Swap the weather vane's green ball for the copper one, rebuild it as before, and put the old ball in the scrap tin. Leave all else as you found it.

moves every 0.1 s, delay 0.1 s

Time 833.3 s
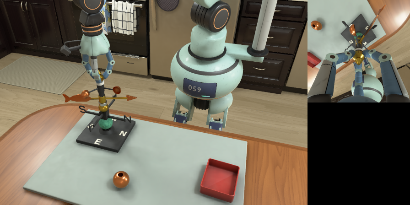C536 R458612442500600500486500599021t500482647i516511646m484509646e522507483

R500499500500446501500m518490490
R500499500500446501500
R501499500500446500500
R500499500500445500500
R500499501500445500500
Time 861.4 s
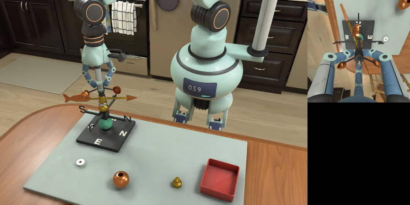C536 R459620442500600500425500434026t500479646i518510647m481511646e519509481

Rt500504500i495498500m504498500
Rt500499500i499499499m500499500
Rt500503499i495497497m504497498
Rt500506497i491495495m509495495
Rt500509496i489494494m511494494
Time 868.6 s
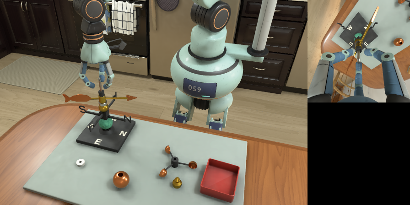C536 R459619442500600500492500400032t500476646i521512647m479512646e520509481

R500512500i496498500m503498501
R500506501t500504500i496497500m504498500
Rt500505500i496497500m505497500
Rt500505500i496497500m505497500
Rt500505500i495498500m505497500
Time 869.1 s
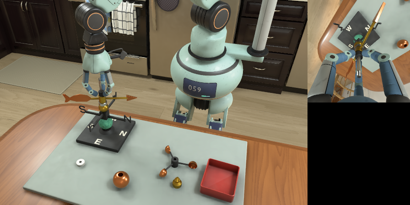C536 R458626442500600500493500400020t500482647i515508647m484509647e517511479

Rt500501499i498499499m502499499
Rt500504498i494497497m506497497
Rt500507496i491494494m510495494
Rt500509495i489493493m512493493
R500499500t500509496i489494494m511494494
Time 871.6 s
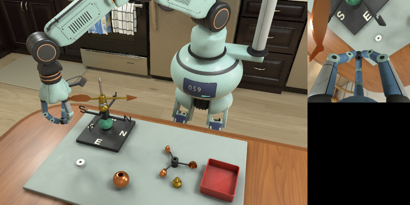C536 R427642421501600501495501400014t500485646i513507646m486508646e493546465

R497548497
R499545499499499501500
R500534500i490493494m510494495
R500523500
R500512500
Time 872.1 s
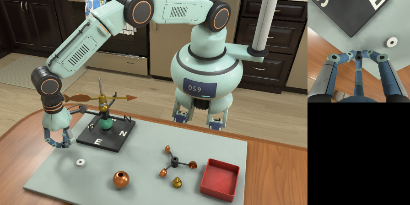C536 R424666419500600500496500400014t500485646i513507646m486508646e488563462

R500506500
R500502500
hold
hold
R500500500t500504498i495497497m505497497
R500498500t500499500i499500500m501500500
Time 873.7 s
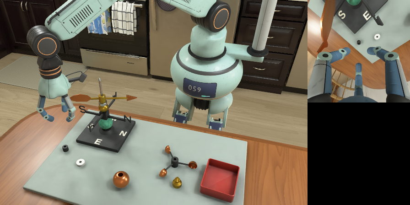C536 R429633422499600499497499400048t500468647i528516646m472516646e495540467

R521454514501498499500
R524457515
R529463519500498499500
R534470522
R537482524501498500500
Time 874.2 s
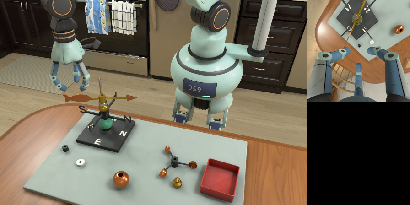C536 R443610431500600499500499400048t500468647i528516646m472516646e509519475

R538492525
R531499520
R520501513500499499500
R509503506
R502503501
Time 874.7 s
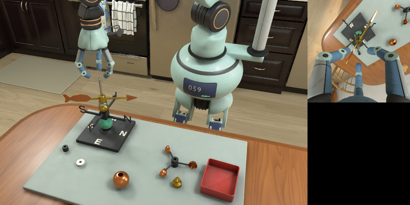C536 R458607442499600499502499400048t500468647i528516646m472516646e524506484

R500503500
hold
hold
hold
R500506500t500505500i496498500m504498500
R500513500
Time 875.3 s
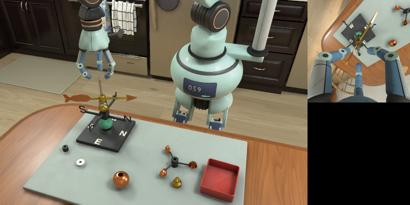C536 R459608442500600500502500400048t500468647i528516646m472516646e524506484

R500524500t500505500i496498500m504498500
R499533500t500505500i496498500m504498500
R500538500t500505500i496498500m504498500
R500536500t500505500i496498500m504498500
R500525500t500505500i496498500m504498500
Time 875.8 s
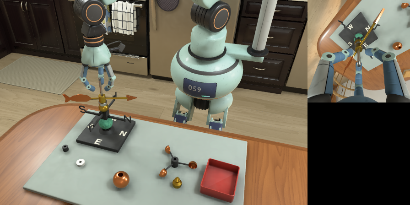C536 R459622442500600500502500400035t500476647i522513646m478513646e518510480

R500515500t500505500i496498500m504498500
R500507500t500505500i496497500m504497500
Rt500505500i496497500m504497500
Rt500500499i496497500m504497500
Rt500499500i496498500m504498500
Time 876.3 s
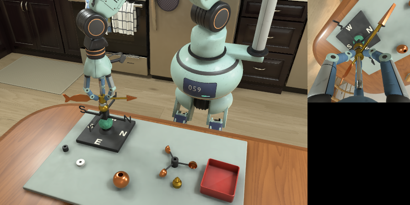C536 R458630442500600500502500400022t500483647i517510647m483510647e515513478

Rt500504499i497498499m503498499
Rt500510497i492495496m508495496
Rt500514494i486492492m514492492
Rt500515493i484490490m516491490
hold
Rm515490491
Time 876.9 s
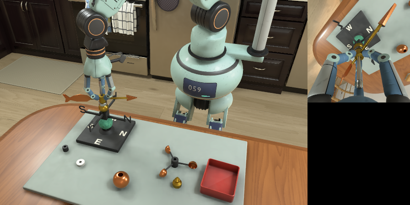C536 R458630442500600500502500400018t500484647i515509647m485509647e516513478

hold
R500501499
hold
hold
R500495500
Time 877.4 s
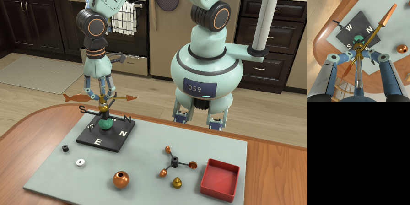C536 R458630442500600500502500400018t500484647i515509646m486508646e515513478

R500489500
R500477499
R500465499
R500456500
R500453499
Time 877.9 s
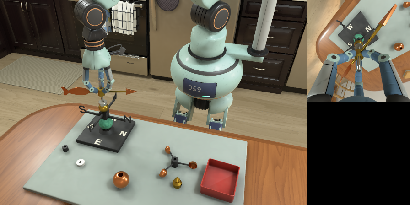C536 R458621442500600500502500400018t500484647i515509646m485508646e519510481

R501459498i486489491
R502470495
R504486488
R507502480
R511516472
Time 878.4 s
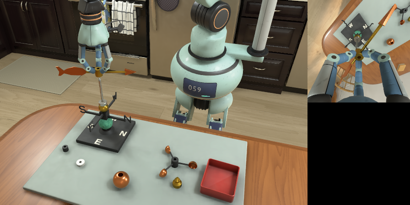C536 R459603439500600500502500400018t500484647i515509646m486508646e525505484

R514525466500501500500
R515529462
R515529462
R515530461
R516530462i486488491
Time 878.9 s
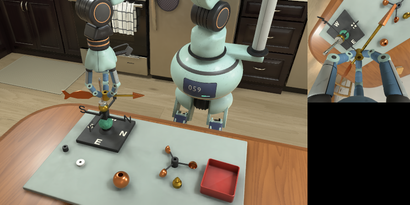C536 R467616421500600500501500400018t500484647i515509646m486508646e522512473

R516530462499501500500
R516529462
R515529462
R515530461
R515530462
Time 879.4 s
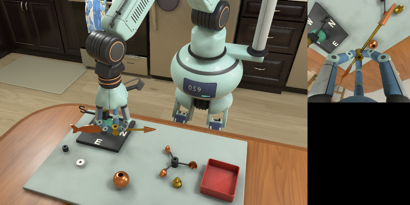C536 R475632399500600500500500400018t500484647i515509646m486508646e520525458

R515529462500501499500
R516529462
R515530462
R515529463
R514529464
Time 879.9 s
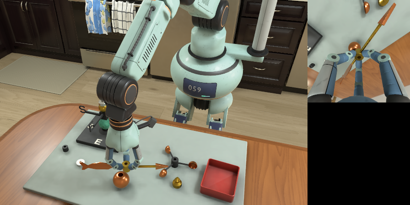C536 R484649378501600501500501400017t500484647i515509646m486508646e520544443

R511528473
R507528483
R503524492i487487491m514489491
R500519498
R499512500
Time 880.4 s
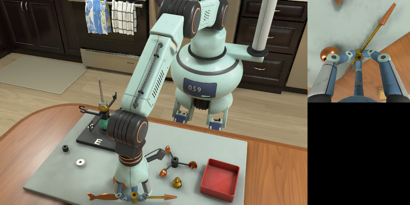C536 R489665365500600501499501400017t500484647i515509646m486508646e522563435

R500506500
hold
hold
R500501500500501500500t500507497i493494496m507495496
R500498501t500501500i500500501m500500501
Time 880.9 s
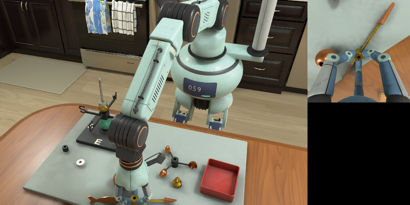C536 R489667365500600500499500400018t500483647i515508646m486508646e521565434

R500493501500500500500t500498500i502501500m498501500
R499486502500499500500t500496500i503502500m497502500
R496476510498496499500t500489499i508505499m491505499
R492469519497493498500t500485500i512507500m487507500
R487465529495489497500t500489499
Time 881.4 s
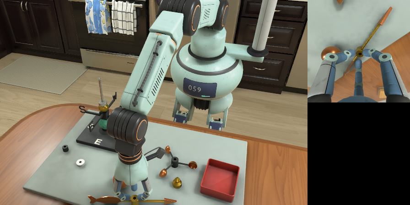C536 R488662367501600499501499400027t500478647i519510647m482510646e521558437

R486466536494486497500t500495500i505504500
R484466539493485497500i502502500
R484467539494485496500m499501500
R483468539494485496500
R483468539494485496500
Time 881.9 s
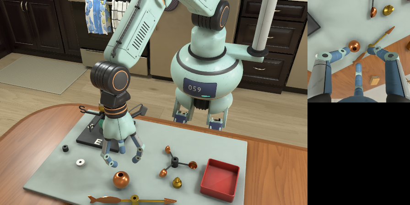C536 R481643386508599488526486404050t500467647i528516647m471516646e518533452

R484467539494485496500
R484468538494484496500
R484468538494484496500
R484468538494485496500
R484468538494485496500
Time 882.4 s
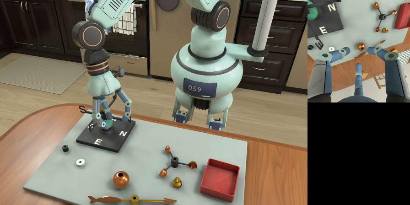C536 R472625407520596479550472418050t500467647i529517647m471516646e515520469

R484469537494485496500
R484468538493485496500
R484469538493485496500
R484477539494485496500
R484485538495486496500
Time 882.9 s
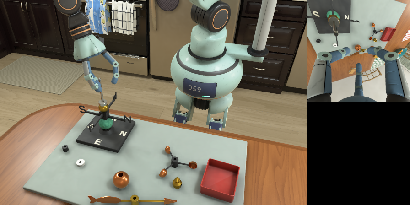C536 R464607428534591474568458440050t500467647i529517647m471516646e512514481

R487494530496489497500
R491500520497493498500
R496503511
R499504503500499500500
hold
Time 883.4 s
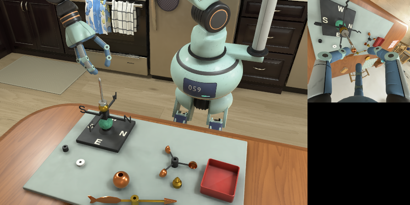C536 R458603442542587474574450455050t500467647i529517647m471516646e506515486

hold
hold
R500506500
R500515500
R500529500
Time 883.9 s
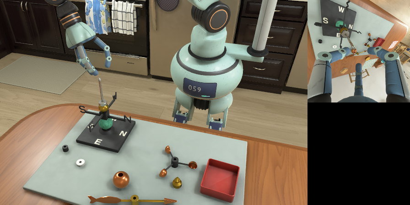C536 R458605442542587475575451455050t500467647i529517647m471516646e506516486

R500540500
R500548500
R500551500
R500549500
R500544500
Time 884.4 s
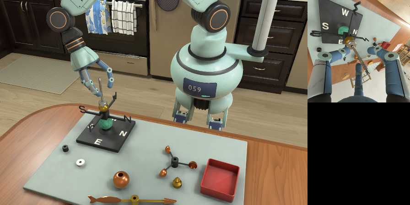C536 R458627442543587474575450456050t500467647i529517647m471516646e499524483

R500532500
R500520501
R500509501
hold
hold
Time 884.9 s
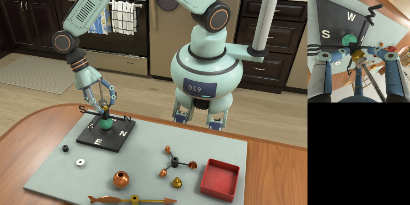C536 R458642442543587474575450456050t500467647i529517647m471516646e493531480

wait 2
R500501500t500506500i496497500m504498500
R500502500
Rt500506500i495497500m504498500
Rt500506500i495498500m504498500
Rt500506500i495498500m504498500
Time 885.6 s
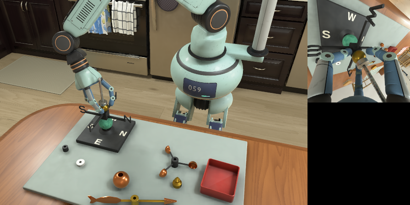C536 R458643442542587474575451456041t500473647i525514647m475515646e493531480

Rt500506500i495498500m504498500
Rt500500499i495497500m504498500
Ri500499500m504497500
Rt500518492i480488489m519489490
Rt500533482i464479472m535480474
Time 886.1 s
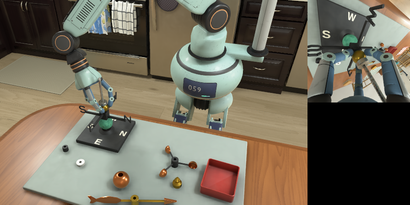C536 R458643442542587474575451456032t500476646i521512647m479512647e493531480

Rt500542471i454474454m544475456
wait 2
Rt500539472m543475458
hold
R500497499
R500493499
R500489500
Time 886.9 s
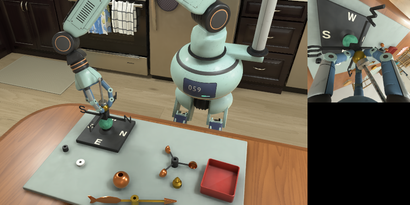C536 R458643442542587475575451455027t500480646i519511646m481511645e493532480

R500485500
R500484500
R499483500
R499486500
R500492500
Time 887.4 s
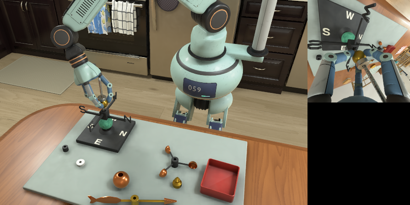C536 R458637442542587475575451455027t500480646i519510646m481510645e495528481

R500496500
Ri455475455m544477458
hold
R500499500t500535477i458477463m540479465
R500502500t500530482i463480471m535482473
R500507500t500524487i469484479m530485481
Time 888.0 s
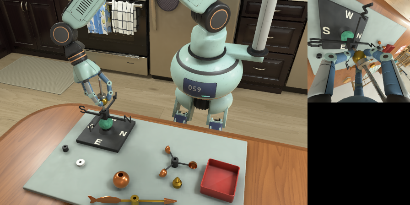C536 R458636442542587475575451455027t500480646i519511646m481511645e496528481

R500512500t500519491i475487485m523488486
R500512500t500516493i478489488m521490489
R500508500t500514494i479490489m518491490
R500504500t500513495i481490491m517492492
Rt500513495i482491491m516493492
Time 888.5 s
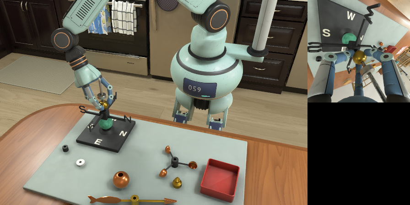C536 R458640442542587474575451456028t500480646i520511646m480512646e494530481

Rt500512496i483492492m516493493
Rm515493493
Rt500511495i484492492
R501503499t500506498i491496497m508497497
R501502499t500500499i499500500m501500500
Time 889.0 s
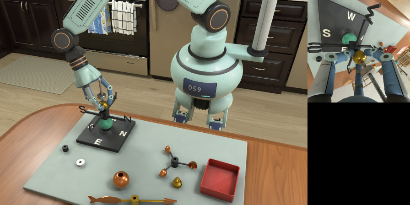C536 R458641442542587474575451456029t500479647i520512646m480512646e494530481

R501496500t500498500i502501500m498501500
R501490500t500496500i503502500m497502500
R500484500t500489500i508505500m491505500
R500477499501500501500t500486499i509505500m490506500
R500476499502500503500t500487499i506504500m494504500
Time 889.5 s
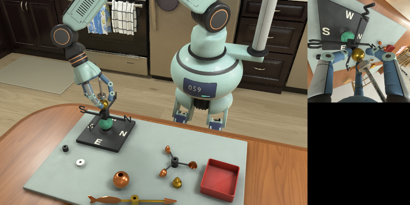C536 R458636442542587475575451455044t500470647i526515647m474515646e495528481

R501484500504500506500t500496499
R501491500506500510500t500501500
R502495499508500513500t500503500
R502496498509500514500
R503497498509500514500
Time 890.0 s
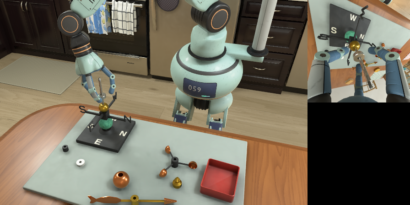C536 R458630442526595484582469451055t500464646i530518647m470518646e504520481

R502498499509500515500
R502498500508500514500
R502498499507500511500
R501499499505500507500
R500499499502500504500
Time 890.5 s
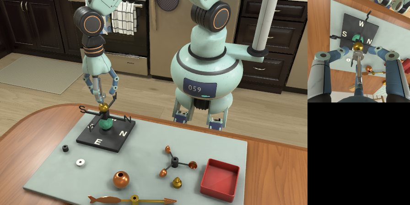C536 R459629442502600499586497448054t500465646i530518647m470518646e515513479

hold
R500500500
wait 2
R500501500t500504500i495497499m504497500
R500503500
Rt500504501i495497500
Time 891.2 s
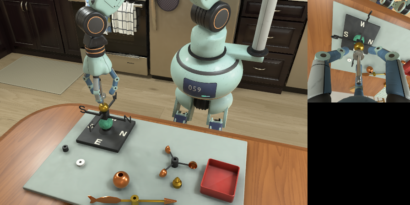C536 R458629442500600500586500448053t500465646i529517647m471517646e516513478

Rt500504500i496498500m504498500
Rt500504500i496498500m504498500
Rt500505500i496497500m504498500
Rt500505500i496497500m504498500
Rt500505500i496498500m504498500
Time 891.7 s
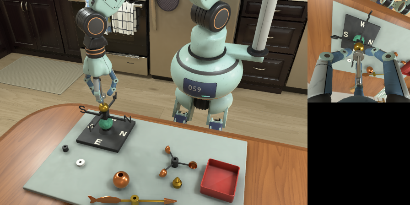C536 R459629442500600499586499448038t500472646i522513646m477514646e516513478

Rt500505500i496498500m504498500
Rt500505500i496498500m504498500
Rt500505500i496497500m504497500
Rt500499500i501500500m504497500
R500500500t500501499i498499499m500499499
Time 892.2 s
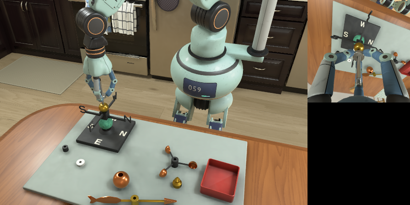C536 R459629442500600499586499448026t500479647i518511647m482511647e516513478

Rt500509496i489494494m509495495
Rt500513495i484491492m513492493
Rt500514494i483490491m515491492
Rt500514494i483489491m516491492
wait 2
R500495500
R500489499
R500481499t500514493i482489490m517490490
